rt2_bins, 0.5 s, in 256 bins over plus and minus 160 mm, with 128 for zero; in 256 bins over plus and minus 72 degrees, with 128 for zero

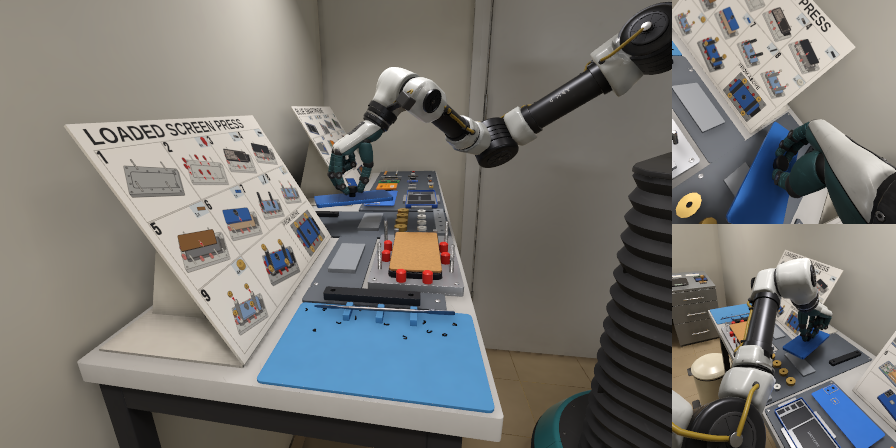R 515 -507 85, 0 -1 -100, 91 -41 1, 16, tips 15 32 124, 24 63 125, 6 63 125, -10 42 56, -22 42 51. Base. Camera 935 93 240, -50 -81 -31, -84 54 -6

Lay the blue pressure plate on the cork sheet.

0 119 160 132 128 128 165 252 128 128 128 128 128 128 128 128 128 128 128 128 128 128 128 128 128 128
